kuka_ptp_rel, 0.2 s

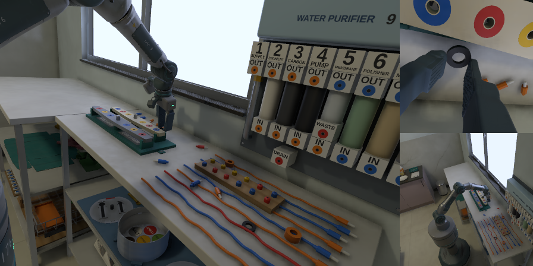R joints -29 46 79 12 41 6, 640 378 888, 15 24 -96, -28 94 19, 28. Torso joints 134. Base. Camera 292 -493 1197, 50 80 -33, 87 -48 15

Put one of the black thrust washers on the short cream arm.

PTP_REL {A1 -0.26, A2 -1.44, A3 -0.25, A4 -0.47, A5 1.60, A6 0.83}
GRIP(24.7)
